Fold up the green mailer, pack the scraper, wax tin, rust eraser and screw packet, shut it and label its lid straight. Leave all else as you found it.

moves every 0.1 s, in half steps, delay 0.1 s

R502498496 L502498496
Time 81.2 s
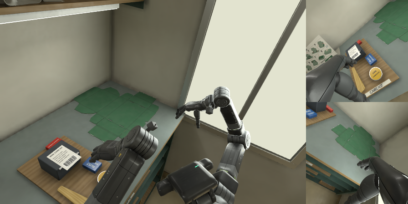C536 R565652425500600500415500553096t515488623i521606624m504606625r487607622l472604602e635663411 L481643349500600500585500447096t515512623i521394624m504394625r487393622l472396602e469635276

R502492496 L502494496
R504484495e506486496 L504482495e504488500
R504470495502500501500e513470490 L505470494502500501500e510474498
R505460494e519456487 L508458492e513464495
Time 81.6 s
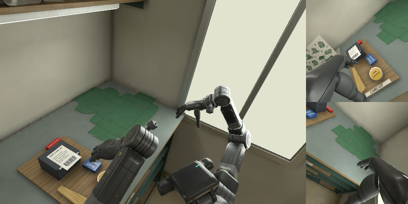C536 R565650425500600500415500553096t515488623i521606624m504606625r487607622l472604602e635662411 L481641349500600500585500447096t515512623i521394624m504394625r487393622l472396602e469634276

R505452494502500501500e520444485 L505454494501500503500e513466499
R502444496e523432482 L502444496e517462506
R502444496e523430482 L501444498e516460503
R502448496e523434484 L502448496e515460500
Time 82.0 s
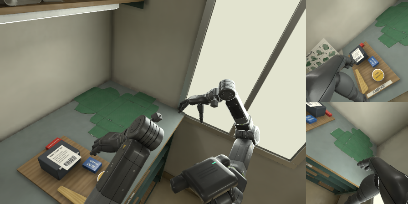C536 R566640424499600501415499553096t515488623i521606624m504606625r487607622l472604602e639651408 L482630348499600500585501447096t515512623i521394624m504394625r487393622l472396602e473626275

R502454496501500503500e522440486 L500454496e514462498
R499454497e522438486 L499456497e514460498
R499454497e519436487 L501456498e514458498
R499448497500500500500e517428486 L501450498e516456498
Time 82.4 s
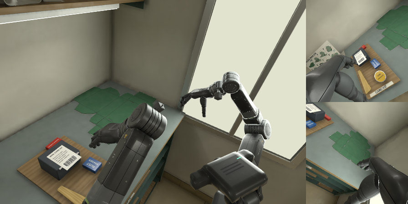C536 R566631424499600501415498553096t515488623i521606624m504606625r487607622l472604602e644637404 L482621348499600500585501447096t515512623i521394624m504394625r487393622l472396602e475618275

R501448498e517430486 L499448497e516456498
R501450498e517430486 L499450497e516456498
R499452497e515432485 L499452497e516456498
R499454497e512438488 L499456497e514460498
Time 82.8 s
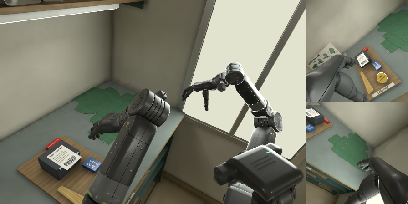C536 R566621424499600501415499553096t515488623i521606624m504606625r487607622l472604602e647623401 L482611348499600500585501447096t515512623i521394624m504394625r487393622l472396602e479609274

R499456497500500500500e511442490 L499458497e513462499
R499456497e510442491 L501458498e513464501
R498450499e511436490 L501452498e514460502
R501450498e511436490 L499452497e514458502
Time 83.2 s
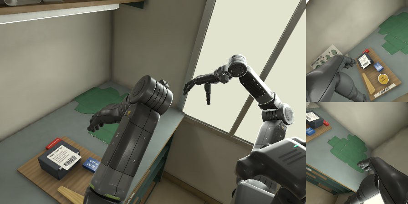C536 R566613424499600500415499553096t515488623i521606624m504606625r487607622l472604602e650610398 L482603348499600500585501447096t515512623i521394624m504394625r487393622l472396602e481601274

R499452497e509436489 L499454497e514458502
R499454497500500500500e509440491 L496456498e514462504
R498454499e506442492 L496456498501500498500e513464506
R498454499e505444494 L496456498e513464506
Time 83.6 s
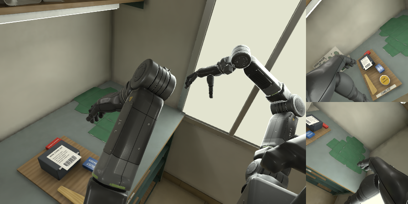C536 R566604424499600500415499552096t515488623i521606624m504606625r487607622l472604602e651596396 L481594348499600500585501447096t515512623i521394624m504394625r487393622l472396602e484593274

R496456498e505446494 L498458499e512466508
R496460498e504448495 L498462499500500500500e509470509
R498470499500500500500e505456498 L499472497e506476507
R499480497e504472500 L499482497e503488508
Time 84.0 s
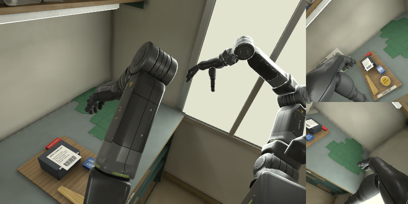C536 R565596425499600500415499553096t515488623i521606624m504606625r487607622l472604602e652585394 L481586349500600500585500447096t515512623i521394624m504394625r487393622l472396602e486587275

R499492497 L499492497e502500510
Le502506510
hold
L499496497
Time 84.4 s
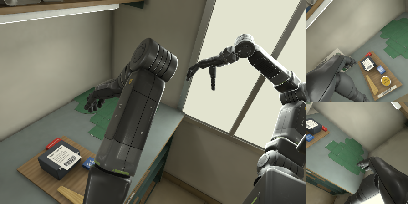C536 R565595425500600500415500553096t515488623i521606624m504606625r487607622l472604602e653582394 L481585349500600500585500447096t515512623i521394624m504394625r487393622l472396602e486586276

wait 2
E508506
E531525
E565551
E598578
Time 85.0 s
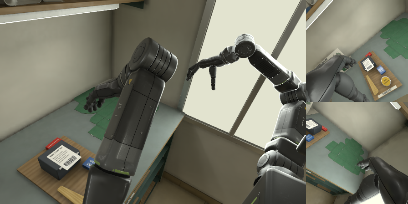C536 R565594425499600500415500553096t515488623i521606624m504606625r487607622l472604602e653582394 L481585349500600500585500447096t515512623i521394624m504394625r487393622l472396602e486586276

E622597
E628602
E618594
E590571
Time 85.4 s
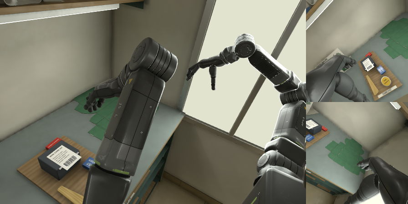C536 R565594425499600500415500553096t515488623i521606624m504606625r487607622l472604602e653581394 L481585349500600500585500447096t515512623i521394624m504394625r487393622l472396602e486586276

E554542
hold
hold
hold
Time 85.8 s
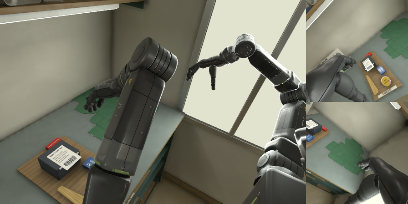C536 R565594425499600500415500553096t515488623i521606624m504606625r487607622l472604602e653581394 L481585349500600500585500447096t515512623i521394624m504394625r487393622l472396602e486586276

hold
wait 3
Ri499500500m500490500r500497501
Ri497500500m500466493r500476499l501488505
Ri495500500m501445471r501442481l505457504
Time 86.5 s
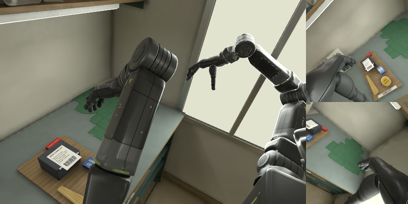C536 R565594425499600500415500553096t515488623i521606624m504600625r487604622l472604602e653581394 L481585349500600500585500447096t515512623i521394624m504394625r487393622l472396602e486586276

Ri495500500m502452457r502441455l507438480
Rm501474462r503463450l505451456
Rl503479459
Rm501498493r501499489l501498478
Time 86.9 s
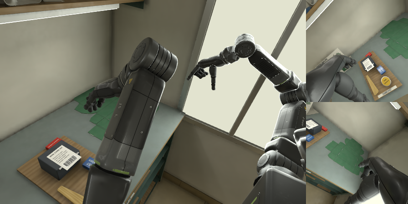C536 R565594425499600500415500553072t515488623i515605624m506544581r490540575l479538574e653581394 L481585349500600500585500447096t515512623i521394624m504394625r487393622l472396602e486586276

Rm501500495l500501492
Rr500500498
Rr500501496l500501497
hold
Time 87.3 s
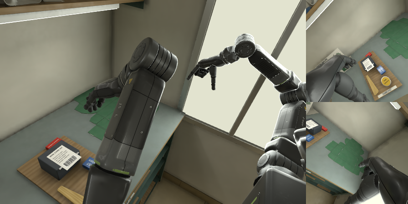C536 R565594425499600500415500553072t515488623i515605624m507544575r490540569l478539561e653581394 L481585349500600500585500447096t515512623i521394624m504394625r487393622l472396602e486586276

Rr500500498
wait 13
Li498500500m500512501r500507501l500501500
Li496500500m500543488r500533498l502518507
Li495500500m501558464r502561474l505549500
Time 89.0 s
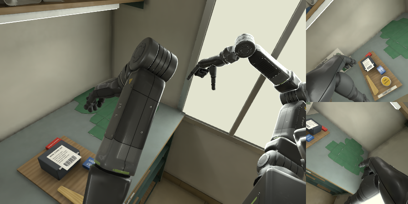C536 R565594425499600500415500553072t515488623i515605624m507544575r490540566l479539559e653581394 L481585349500600500585500447096t515512623i521394624m504396626r487395622l472396602e486586276

Lm502543455r502554453l507562474
Li498500500m502519466r504530452l505543454
Lr502507473l503514462
Lm500502493r500501492l501500481
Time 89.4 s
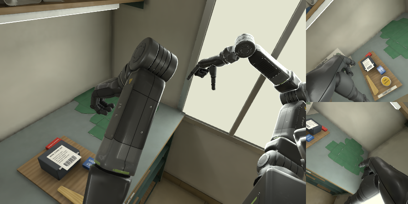C536 R565594425499600500415500553072t515488623i515605624m507544575r490540566l479539559e653581394 L481585349500600500585500447072t515512623i516396624m506455582r490459579l478461580e486586276

Lm500500495r500499495l501499493
Lm500500497
hold
hold
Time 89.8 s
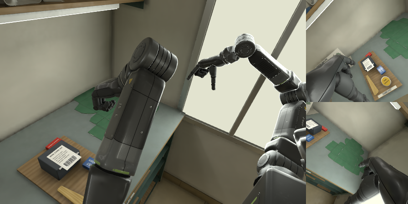C536 R565594425499600500415500553072t515488623i515605624m507544575r490540566l479539559e653581394 L481585349500600500585500447072t515512623i515394624m506456574r490460567l479461560e486586276

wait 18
R478514487500496500500t500503501i500491502 L489520498498506501500t500497501i500503501e491506486
R457530477501490502500t500509502i500486502 L476544498499512503500t500491502i500508502e479508467
R432550466503484501500t500511501i500484497 L458572496500516504500t500489501i500511501e468514443
R419560460503480503500t500512500i500488492 L452586497500520506500t500488500i500513499e466530442
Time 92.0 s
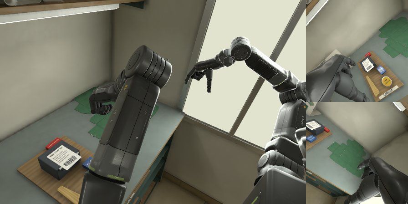C536 R560599423499600500413499549060t515494625i515594626m507544575r490540566l479539559e652581395 L478591349498600499582501443063t515506625i515400625m506456574r490460567l479461560e484587273

R411566456501478504500t500509497i500489485 L448594498500524506500t500491498i500508498e467546450
R411566456502478506500t500509492i501491486 L449596500498524507500t500496499i500504497
R413566455502480506500t500512484i500497492 L451594499499524509500t500497498i500501499
R413566455503478508500t501510485i501498496 L451594499501524508500t500496501i500505501m500500499r500500499
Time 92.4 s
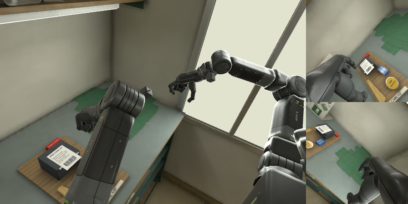C536 R542612415497600502407497536038t516508620i516578609m507544575r490540566l479539559e644577397 L467610349493600499572504431047t515496623i516412623m506456574r490460567l479461560e477595263

R412566453503478508500t500504492i500499499 L450596497501524508500t499500500i499500500m500500499e482576468
R413564455502478506500t499501500 L450594497500522506500t500501499m500500501
R411566454502478506500t500507499i501492498m500500498r500501498l500500499 L450594497498524507500t500501498m500500501
R411566456503478508500t500502499i500498500m500500499r500501500l500499500 L450594497499524509500t498500498i500499499
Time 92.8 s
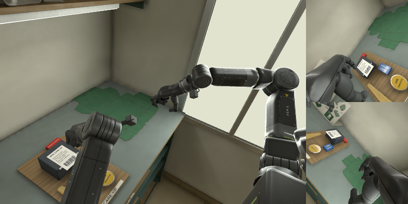C536 R524625407494600502402494521031t516515609i516577608m507544575r490540566l479539559e631572399 L457629350488599500559507420045t515495623i515412623m506457574r490460566l479461560e473609257

R414566457503478508500t501506497i501495499m500500498r500500498l500500499 L450594497501524508500
R413566455502478506500t500498499i499504501m500500501r500500501l500500501 L454590498501522508500
R413564455502480506500t500498499 L469556497
R411566456503480508500
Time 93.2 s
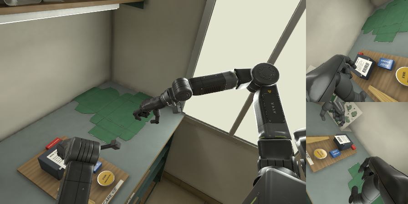C536 R506639399491600503401491506025t516519607i516574607m507544573r490540565l478539559e612571401 L447647351483599502546510412045t513494621i515412622m506456575r490460566l479461560e472621252

R412566458503478508500
R412566458503478508500 L503496497500500500500
R411564456502478506500
R417560460502480506500
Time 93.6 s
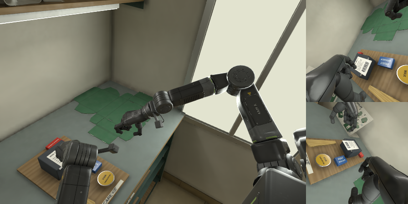C536 R488653391487599502401487492028t516517607i516577608m507544574r490541566l478539560e592576402 L447648350483598502545510411045t513494621i515412622m506456575r490460566l479461560e472622251

R445540473502486506500
R477514489
hold
hold
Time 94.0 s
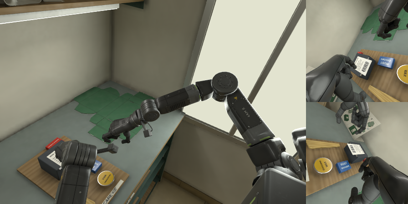C536 R479660387485599502402486483028t516517607i516577608m507544574r490541566l478539560e580584401 L446649350483599502545510411045t513494621i515412622m506456575r490460566l479461560e472622251

hold
hold
hold
hold
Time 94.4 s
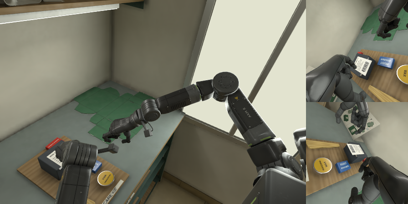C536 R479660388485599502402485484028t516517607i516577608m507544574r490541566l478539560e580584401 L446648350483598502545510411045t513494621i515412622m506456575r490460566l479461560e472622251

R501496497
hold
R501496497
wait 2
R502496499
R504494505
R509490514501502502500
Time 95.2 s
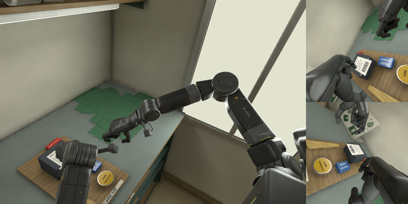C536 R479659388484599502403485483028t516517607i516577608m507544574r490541566l478539560e580584401 L446648350483599502545510411045t513494621i515412622m506456575r490460566l479461560e472622251

R516484526501506504500
R522476537505508507500
R526468548505508509500
R533464556503508509500
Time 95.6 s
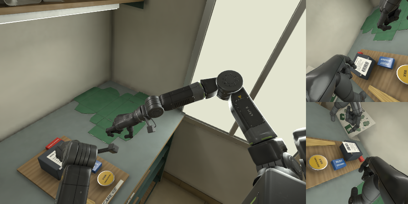C536 R482656394481598505402482487028t516517607i516577608m507544574r490541566l478539560e584582402 L446648350483599502545510411045t513494621i515412622m506456575r490460566l479461560e472622251

R541460566504510511500e560486512
R552456570505512513500e569478509
R557452568504514516500e578484509
R563452566502514516500e588496512
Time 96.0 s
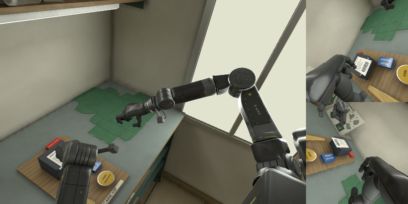C536 R490648407474596510404474493028t516517607i516577608m507544574r490541566l478539560e596579404 L447648350483599502545510411045t513494621i515412622m506456575r490460566l479461560e472623251

R570456564501514519500
R575456558498514522500
R577462546496512523500e603524507
R575466534493510526500e603532502
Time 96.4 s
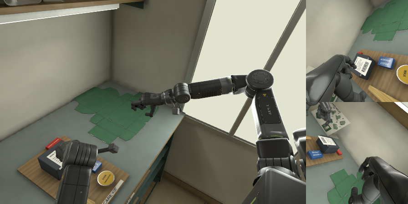C536 R504639420461591512408461503028t516517607i516577608m507544574r490541566l478539560e616579406 L447648350483599502545510411045t513494621i515412622m506456575r490460566l479461560e472622251

R570470517490508529500e600544499
R564476500486506531500e597562498
R555478482483502534500e588578497
R541482468483498534500e573586496
